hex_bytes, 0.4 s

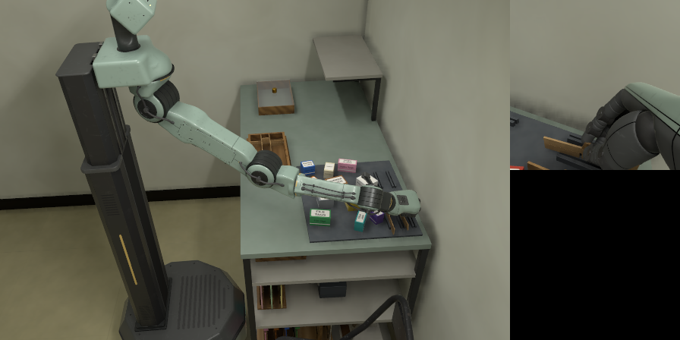R 454 1111 1185, 14 87 47, 98 -17 3, 0, tips 19 47 149, 31 63 150, 8 65 149, -14 49 72. Base. Camera 1178, -3 61 79, 100 5 0

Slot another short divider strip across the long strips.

82680D7D2800800800FFF80080080080080080080080080080080F7D8800800800
